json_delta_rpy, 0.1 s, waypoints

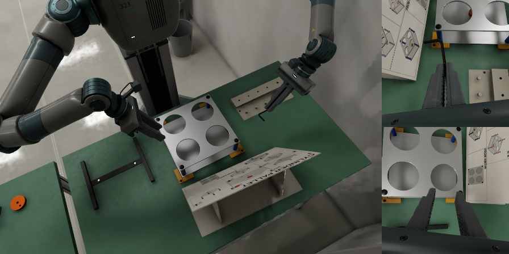R 497 -130 245, 19 43 -88, 98 -14 15, 38. L 554 287 167, 5 -60 -80, -99 -16 6, 5. Base. Camera 938 -161 1013, -46 15 -87, 44 90 -7

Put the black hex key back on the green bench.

{"right": {"position": {"x": -14.6, "y": -63.7, "z": 1.1}, "rotation": {"roll": -6.1, "pitch": 8.8, "yaw": -41.6}, "grip": 0.32}, "left": {"position": {"x": 45.9, "y": 88.7, "z": -32.6}, "rotation": {"roll": 10.3, "pitch": 1.3, "yaw": 5.6}, "grip": 0.00}, "base": {"forward": -0.8, "left": -0.1, "turn_left": 0.0}}
